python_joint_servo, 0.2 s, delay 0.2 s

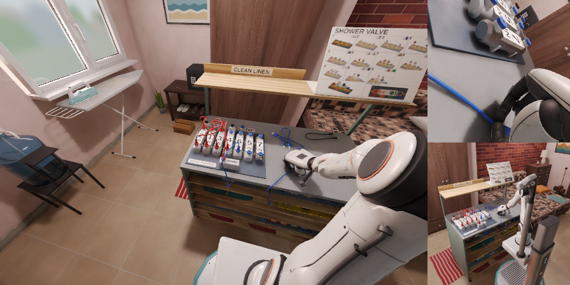R joints 25 14 124 71 31 -146, 597 -149 863, 23 -25 -94, 79 61 3, 0, tips 25 57 155, 27 77 158, 10 64 89, -15 62 79, -31 60 72. Torso joints 470. Base. Head 14 43. Camera 21 175 1541, 71 17 -69, 23 -97 0
arm.servo_j([0.444, 0.247, 2.173, 1.237, 0.533, -2.551])
arm.gripper.move(0.000)
arm.move_thumb(0.025, 0.057, 0.155)
arm.move_index(0.027, 0.077, 0.158)
arm.move_middle(0.010, 0.064, 0.089)
arm.move_ring(-0.015, 0.062, 0.079)
arm.move_little(-0.031, 0.060, 0.072)
torso.move(0.470)
base.move(0.000, 0.000, 0.000)
head.move(0.236, 0.757)

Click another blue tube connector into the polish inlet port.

arm.servo_j([0.480, 0.340, 2.038, 1.071, 0.650, -2.543])
arm.move_thumb(0.026, 0.069, 0.149)
arm.move_index(0.029, 0.065, 0.151)
arm.move_ring(-0.014, 0.061, 0.079)
arm.move_little(-0.031, 0.059, 0.072)
